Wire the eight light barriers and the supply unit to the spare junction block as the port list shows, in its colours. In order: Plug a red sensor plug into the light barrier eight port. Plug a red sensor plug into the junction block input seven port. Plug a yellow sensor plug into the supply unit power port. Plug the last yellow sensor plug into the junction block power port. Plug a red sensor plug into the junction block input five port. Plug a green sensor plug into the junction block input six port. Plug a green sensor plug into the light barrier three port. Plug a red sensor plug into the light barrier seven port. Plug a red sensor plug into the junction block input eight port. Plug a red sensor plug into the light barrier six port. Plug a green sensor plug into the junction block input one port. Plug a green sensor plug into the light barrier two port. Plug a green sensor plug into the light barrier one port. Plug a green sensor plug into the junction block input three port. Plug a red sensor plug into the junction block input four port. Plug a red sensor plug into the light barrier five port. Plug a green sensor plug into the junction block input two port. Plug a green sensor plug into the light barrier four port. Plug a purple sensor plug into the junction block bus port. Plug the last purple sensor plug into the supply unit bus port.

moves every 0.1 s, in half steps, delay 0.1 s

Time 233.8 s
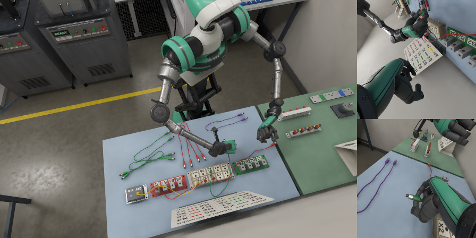C563 R563773350496597523599500516003t518533607i518558609m506545562r490543555l478542550e468703364 L615739342523517404597500524015t517474606i518433607m506457574r490460566l479461560e637709474

R548436470437496489500t501507497i502492496 L540516553
R556448461438496488500t501506497 L527512533
R563462454438496488500t501507497 L511506515
R565476450436496488500t501508496i501491495
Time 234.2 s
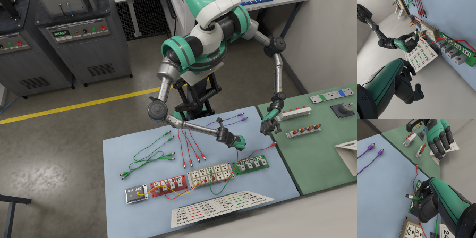C563 R575762340504598479598500519003t518533607i519558609m506545562r490543555l478542550e470698362 L621742350524517404597500524015t517474606i518433607m506457574r490460566l479461560e639711482

R565490447436496488500t501510495i501489494
R564504445437496487500t501511494i502488493 L500500500
R558524445437496487500t501512494i503487493
R551536446436498485500t501513493i502486491
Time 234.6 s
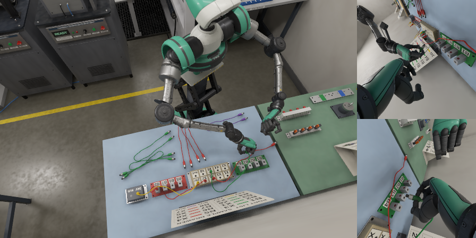C563 R589762327514578439598500522002t517534606i521557609m506545562r490543555l478542550e478703362 L621742350524517404597500524015t517474606i518433607m506457574r490460566l479461560e639711482

R538544453443498487500
R526546460450498489500
R514540471464498492500i502486492
R505530485476498494500
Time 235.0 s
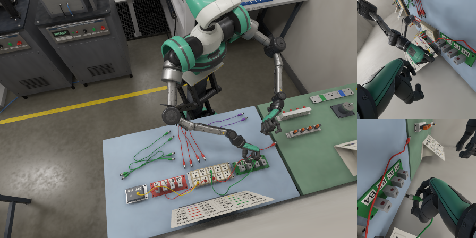C563 R596769319521552417597500524002t517534606i520557608m506545562r490543555l478542550e483718368 L621742350524517404597500524015t517474606i518433607m506457574r490460566l479461560e639711482

R500516492487500498500t502511495i501488493
Rt502510496i500489494
Rt502506498i500493496
hold
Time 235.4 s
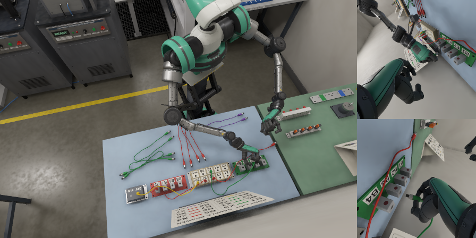C563 R596771317521547414597500524002t518533607i518557609m506545562r490543555l478542550e484721370 L621742350524517404597500524015t517474606i518433607m506457574r490460566l479461560e639711482

hold
Rt500506497
R499500501
hold
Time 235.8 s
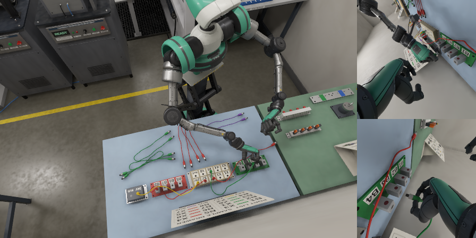C563 R596771317521547414597500524003t518533607i519558609m506545562r490543555l478542550e484721370 L621742350524517404597500524015t517474606i518433607m506457574r490460566l479461560e639711482

hold
R500500500
hold
R500500500
hold
R500504500
R501510499500500497500
R503514497502500496500
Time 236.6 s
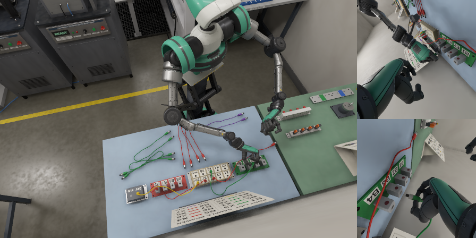C563 R596771317521547414597500524003t518533607i519558609m506545562r490543555l478542550e484722371 L621742350524517404597500524015t517474606i518433607m506457574r490460566l479461560e639711482

R504516499502500496500
R503514497
R500514500500500497500
R499510501e501504501
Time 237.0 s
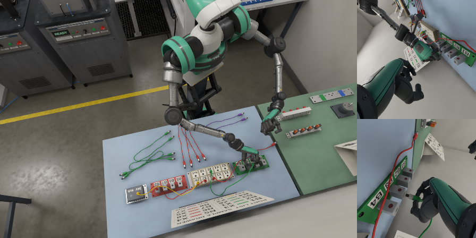C563 R597775317522547415597497524003t518533607i519558609m506545562r490543555l478542550e485725372 L621742350524517404597500524015t517474606i518433607m506457574r490460566l479461560e639711482

R499506501
R499506501
R498508504
R497508505t501507497i501492496
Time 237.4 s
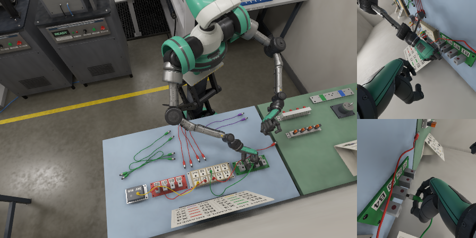C563 R597776317523547415597496524003t518533606i519558608m506545562r490543555l478542550e485725373 L621742350524517404597500524015t517474606i518433607m506457574r490460566l479461560e639711482

R497510503t501508496i501491495
R497510500t502510495i502490494
R499508501t502511495i503488494
Rt502512495i503487493
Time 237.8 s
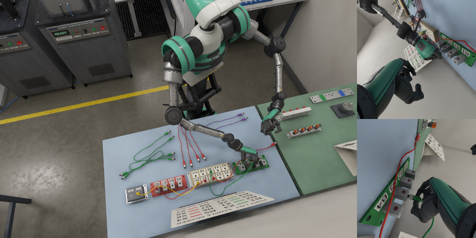C563 R597777318523547415597496524002t518534606i519557608m506545562r490543555l478542550e485725373 L621742351524517404597500524015t517474606i518433607m506457574r490460566l479461560e639711482

R497508500t502513494i500486492
hold
hold
hold
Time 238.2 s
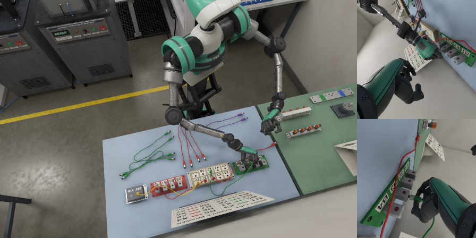C563 R597777318523547415597496524002t517534606i519557609m506545562r490543555l478542550e485726373 L621742351524517404597500524015t517474606i518433607m506457574r490460566l479461560e639711482

hold
R500500500499500499500t504518490i504481487m500500501r500500501l500500501
R500498500500500497500t505521488i505479485
R500498500502500496500t505522487
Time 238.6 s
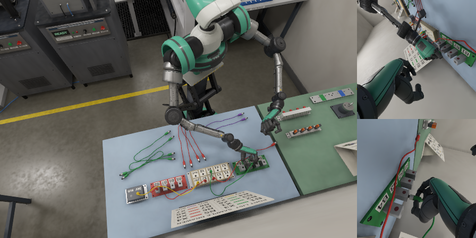C563 R597777318523547415597495524002t517534606i518557608m506545563r490543556l478542551e485726374 L621742350524517404597500524015t517474606i518433607m506457574r490460566l479461560e639711482

R500500500502500493500t504518490i504482488m500500499r500500499l500500499
R500504503t503514494i503486492m500501498
R499510501t503511495i502488493
R499516501t504514493i503486491m500501500
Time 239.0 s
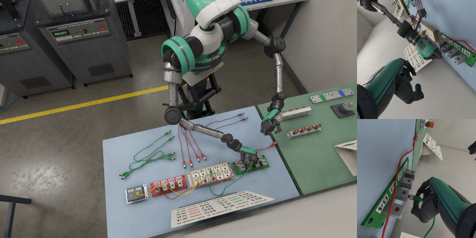C563 R597777318525547415597492524002t517534606i521557609m506546561r490543555l478542550e485728375 L621741350524517404597500524015t517474606i518433607m506457574r490460566l479461560e639711482

R497522500t504516492i501483489m500499501
R494532500t505518490i499481486
R494534500t507519489i503480486
Rt506521487i504479485
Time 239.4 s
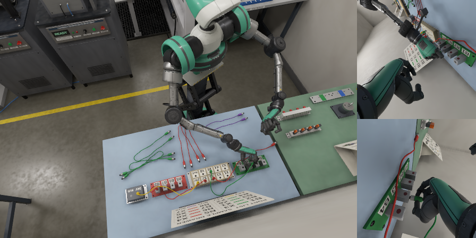C563 R597779318525546415597491524001t514535605i518557608m506545562r490543555l478542550e486729377 L620741351524517404597500524015t517474606i518433607m506457574r490460566l479461560e639711482

R497520500
R500510500
R500500500
R500494500
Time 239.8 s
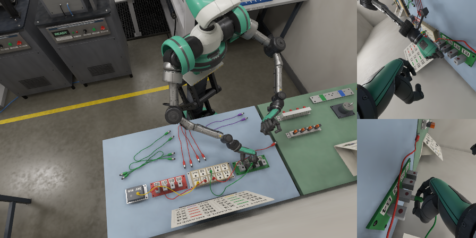C563 R597779318525547415597492524001t514535606i519557608m506545562r490543555l478542550e485729376 L621742351524517404597500524015t517474606i518433607m506457574r490460566l479461560e639711482

R500492500
R500492500t505520488i504480487
Rt504515491i503484490m500501499
Rt503514492i503485491
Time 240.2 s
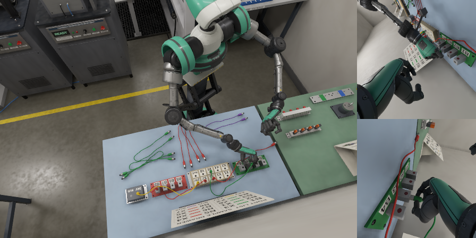C563 R597779318525547415597492524001t516534606i519557608m506545562r490543555l478542550e485728375 L621742350524517404597500524015t517474606i518433607m506457574r490460566l479461560e639711482

Rt503517490i503483489
Rt503519489i503481488m500499501
Rt504521487i505479486
Rt503517490i503483489m500500501
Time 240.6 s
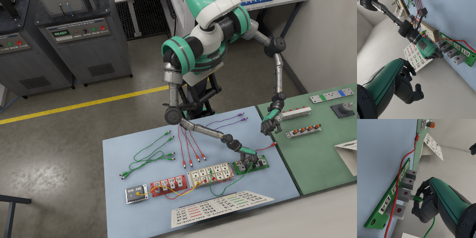C563 R597778318525547415597492524001t516534606i519557608m506545562r490543555l478542550e485728375 L621742350524517404597500524015t517474606i518433607m506457574r490460566l479461560e639711482

R501494501498500504500t501506497i501494497m500501499
R501496501498500510500t500499500i500501500
R501496501498500510500t500498500
R500500500498500510500t500498500i500501499
